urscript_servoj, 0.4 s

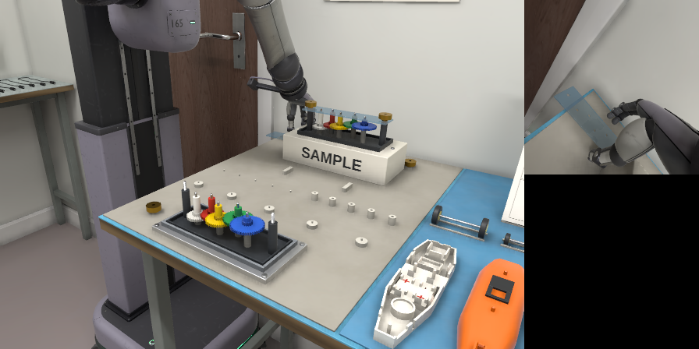R joints 102 -7 47 105 -135 -12 59, 302 197 30, 0 0 -100, -1 100 0, 53, tips 13 7 105, 20 73 106, 5 73 105, -8 34 55. Torso joints 788. Base. Camera 822 -649 342, -55 73 -40, 80 60 0
servoj([1.7723, -0.1144, 0.8219, 1.8239, -2.3647, -0.2149, 1.0261])
rq_move(86)
set_thumb([0.013, 0.007, 0.105])
set_index([0.020, 0.073, 0.106])
set_middle([0.005, 0.073, 0.105])
set_ring([-0.008, 0.034, 0.055])
set_torso([0.788])
set_base([0.000, 0.000, 0.0000])

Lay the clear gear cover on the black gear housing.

servoj([1.7521, -0.1407, 0.8214, 1.7911, -2.3589, -0.2159, 1.0243])
rq_move(109)
set_thumb([0.013, 0.013, 0.105])
set_index([0.020, 0.069, 0.106])
set_middle([0.005, 0.068, 0.105])
set_ring([-0.008, 0.034, 0.054])
